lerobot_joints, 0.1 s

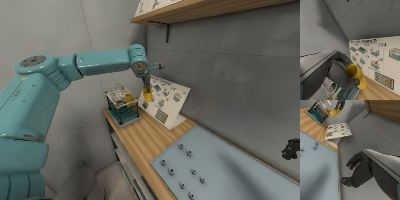R joints 121 69 -96 129 69 -48 28, 520 -197 232, 34 4 -94, 71 64 28, 36, tips 15 21 124, 24 72 125, 6 72 126. L joints 137 55 -110 102 65 -82 93, 617 352 292, 26 -5 -96, -70 -70 -15, 44, tips 15 -15 124, 24 -74 125, 6 -74 125. Torso joints 207. Base. Head 34 29. Camera 188 50 506, 73 48 -49, 55 -83 0
{"right_j1.pos": 120.7, "right_j2.pos": 68.8, "right_j3.pos": -96.1, "right_j4.pos": 129.4, "right_j5.pos": 69.1, "right_j6.pos": -48.5, "right_j7.pos": 27.9, "right_grip.pos": 38, "right_thumb_x.pos": 14.7, "right_thumb_y.pos": 21.1, "right_thumb_z.pos": 124.2, "right_index_x.pos": 23.8, "right_index_y.pos": 72.2, "right_index_z.pos": 125.1, "right_middle_x.pos": 6.4, "right_middle_y.pos": 72.1, "right_middle_z.pos": 125.6, "left_j1.pos": 137.3, "left_j2.pos": 55.1, "left_j3.pos": -110.1, "left_j4.pos": 101.5, "left_j5.pos": 64.8, "left_j6.pos": -82.3, "left_j7.pos": 93.3, "left_grip.pos": 45, "left_thumb_x.pos": 15.3, "left_thumb_y.pos": -15.3, "left_thumb_z.pos": 124.5, "left_index_x.pos": 24.0, "left_index_y.pos": -73.6, "left_index_z.pos": 124.9, "left_middle_x.pos": 6.4, "left_middle_y.pos": -74.0, "left_middle_z.pos": 124.9, "t1.pos": 206.7, "forward.pos": 0.0, "left.pos": 0.0, "turn_left.pos": 0.0, "pan.pos": 33.7, "tilt.pos": 29.3}

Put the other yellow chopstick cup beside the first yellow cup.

{"right_j1.pos": 120.5, "right_j2.pos": 68.8, "right_j3.pos": -96.2, "right_j4.pos": 129.3, "right_j5.pos": 68.9, "right_j6.pos": -48.4, "right_j7.pos": 28.0, "right_grip.pos": 37, "right_thumb_x.pos": 14.7, "right_thumb_y.pos": 21.3, "right_thumb_z.pos": 125.0, "right_index_x.pos": 23.7, "right_index_y.pos": 72.0, "right_index_z.pos": 125.9, "right_middle_x.pos": 6.4, "right_middle_y.pos": 72.1, "right_middle_z.pos": 125.6, "left_j1.pos": 141.0, "left_j2.pos": 63.0, "left_j3.pos": -112.7, "left_j4.pos": 101.4, "left_j5.pos": 63.8, "left_j6.pos": -83.2, "left_j7.pos": 88.9, "left_grip.pos": 30, "left_thumb_x.pos": 16.2, "left_thumb_y.pos": -25.7, "left_thumb_z.pos": 122.6, "left_index_x.pos": 23.6, "left_index_y.pos": -70.0, "left_index_z.pos": 124.3, "left_middle_x.pos": 6.2, "left_middle_y.pos": -67.9, "left_middle_z.pos": 123.8, "t1.pos": 207.3, "forward.pos": 0.0, "left.pos": 0.0, "turn_left.pos": 0.0, "pan.pos": 33.7, "tilt.pos": 29.3}
